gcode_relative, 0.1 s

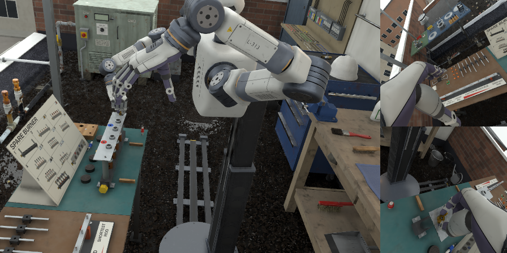R 440 -246 1016, 0 0 -100, -49 87 0, 2, tips 10 37 124, 16 62 124, 6 45 63, -10 43 56, -22 41 51. L 348 534 1495, 0 0 -100, -100 0 0, 96, tips 15 12 123, 21 -106 124, 4 -106 125, -13 -107 122, -28 -104 102. Base. Camera 371 1211 1832, -16 -84 -52, -99 13 10

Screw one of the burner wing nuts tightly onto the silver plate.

T1 G91 G1 X-0.6 Y-0.1 Z2.3 A0.0 B0.1 C-0.6 S5.0
T1 M100 (thumb) 0.7 -2.5 -0.7
T1 M100 (index) 0.0 2.2 -0.1
